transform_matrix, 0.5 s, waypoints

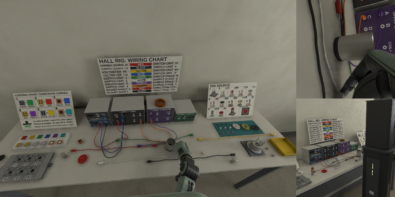R 312 437 20, 58 29 -76, -41 91 3, 0, tips 18 42 148, 22 68 150, 8 52 84, -13 48 75. Base. Head 86 42. Camera 36 84 841, 5 74 -67, 100 -7 0
matrix: -0.706 -0.413 0.575 0.312 -0.296 0.910 0.290 0.437 -0.643 0.035 -0.765 0.020; gripper: 0.000; thumb: 0.018 0.042 0.148; index: 0.022 0.068 0.150; middle: 0.008 0.052 0.084; ring: -0.013 0.048 0.075
base: 0.000 0.000 0.000
head: 1.499 0.732

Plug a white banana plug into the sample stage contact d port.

matrix: -0.666 -0.514 0.540 0.317 -0.374 0.857 0.355 0.454 -0.646 0.035 -0.763 0.109; thumb: 0.021 0.051 0.145; index: 0.023 0.060 0.147; middle: 0.008 0.052 0.077; ring: -0.013 0.050 0.069
base: 0.000 0.000 0.001
